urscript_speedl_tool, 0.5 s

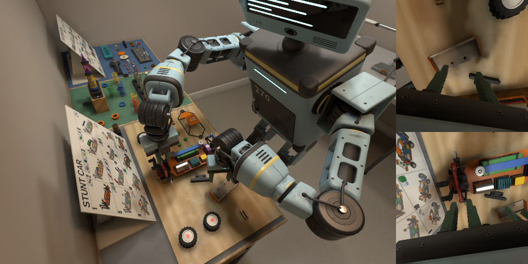R -97 590 417, 4 100 -2, 86 -3 50, 18. L 109 678 398, 0 100 0, -100 0 -10, 55. Base. Camera 742, 3 73 68, 100 -4 0

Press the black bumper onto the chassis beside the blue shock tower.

speedl(in_tool([0.238, 0.070, 0.033, -0.33, -0.61, -0.76]), a=5) # right
rq_move(81) # right
speedl(in_tool([-0.078, 0.125, 0.004, 0.00, 0.00, 0.00]), a=5) # left
rq_move(128) # left
set_base([0.000, 0.000, 0.000])
